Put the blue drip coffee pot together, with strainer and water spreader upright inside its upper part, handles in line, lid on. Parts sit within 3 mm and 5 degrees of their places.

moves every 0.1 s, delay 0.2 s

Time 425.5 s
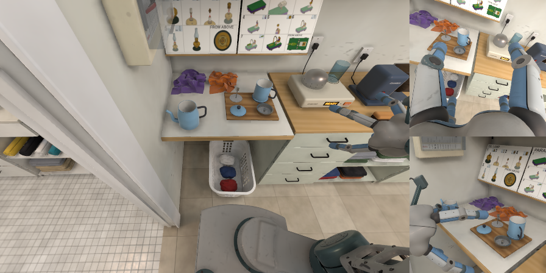C553 R621594332502552585587541473160t500407658i593500658m500593658r407500658e569550236

hold
B505500498
B518500493
B533500486
B543499482
B543499482
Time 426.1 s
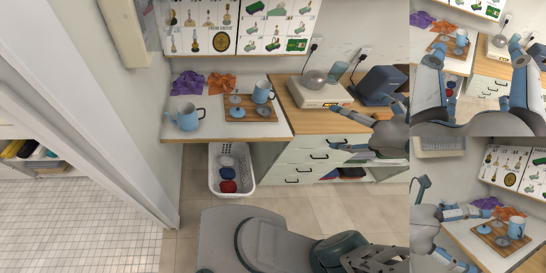C553 R621594332502552586587541473160t500407658i593500658m500593658r407500658e569550237

B534499487
B518500494
hold
hold
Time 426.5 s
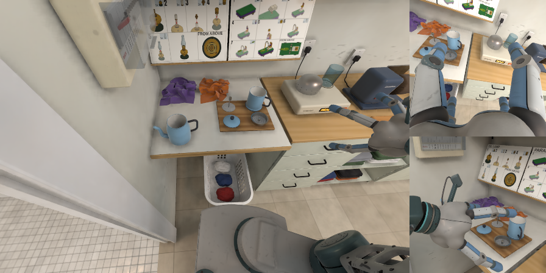C553 R621594332502552585587541473160t500407658i593500658m500593658r407500658e569550235

hold
hold
hold
hold
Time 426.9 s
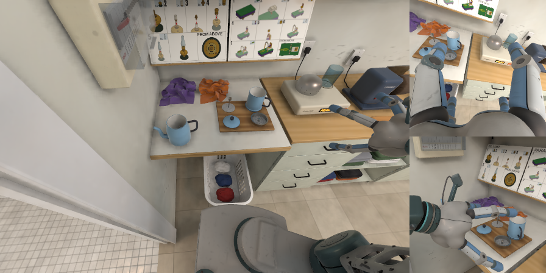C553 R621594332502552585587541473160t500407658i593500658m500593658r407500658e569550236

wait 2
Ri503500499r497500499
Ri511500495r489500495
Ri518500490r482500490
Ri521500487r479500487
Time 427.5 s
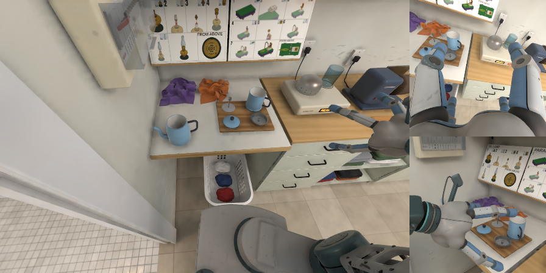C553 R621594332502552585587541473160t500407658i595500657m500593658r405500657e569550236

hold
Ri512500491r488500491
Ri509500493r491500493
Ri507500494r493500494
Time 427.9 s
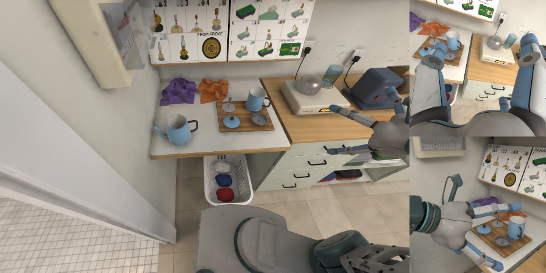C553 R621594332502552585587541473160t500407658i616500645m500593658r384500645e569550236

Rt500501500m500499500
R495502505499500499500t500512500m500488500
R488504513498500498500
R480507523496500497500t500511499m500489499
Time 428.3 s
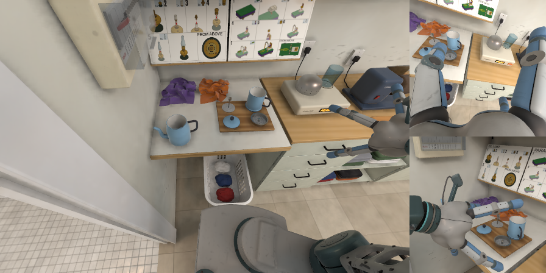C553 R621594332502552585587540473160t500408658i624500638m500592658r376500638e568550236

R473511531494500497500t500511499m500490499
R468513535493500496500t500512500m500489500
R466512537493501496500t500512500m500488500
R465512538493501496500t500513500m500488500
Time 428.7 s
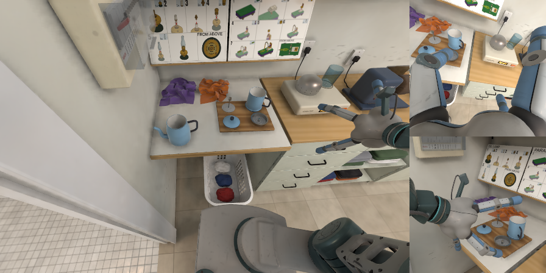C553 R612598343504557582589535471133t500425657i624500638m500577657r376500638e566553236

R464513539493500496500t500512500m500488500
R465513539493500496500t500512500m500488500
R465513538492500496500t500512500m500488500
R465513538492499496500t500512500m500488500
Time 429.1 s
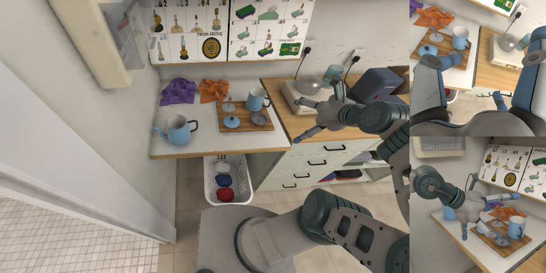C553 R597604359507565575591527468102t500441657i624500638m500562658r376500638e571557243

R465513539493499496500t500512500m500488500e506488546
R465513539493500497500t500512500m500488500
R465514538493499497500t500512500m500488500
R465514539493499497500t500512500m500488500
